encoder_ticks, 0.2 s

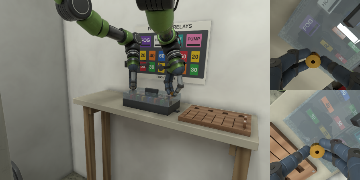R joints -16 32 45 -24 -105 -42, 590 -113 940, 4 5 -100, 54 84 6, 14, tips 0 -15 145, 12 15 146, -12 17 146. L joints -9 32 45 25 -103 44, 591 106 939, 6 3 -100, -81 -58 -7, 14, tips 0 15 144, 12 -16 146, -12 -16 146. Torso joints 834. Base. Camera -151 -390 1118, 82 53 -22, 55 -84 1
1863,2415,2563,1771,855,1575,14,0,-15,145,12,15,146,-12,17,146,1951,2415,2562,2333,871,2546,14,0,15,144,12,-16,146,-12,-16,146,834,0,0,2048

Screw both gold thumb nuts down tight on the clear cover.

1894,2466,2476,1951,799,1890,0,0,-4,140,12,5,142,-12,6,142,1923,2470,2466,2163,811,2235,0,0,-4,135,12,1,139,-12,1,139,834,0,0,2048
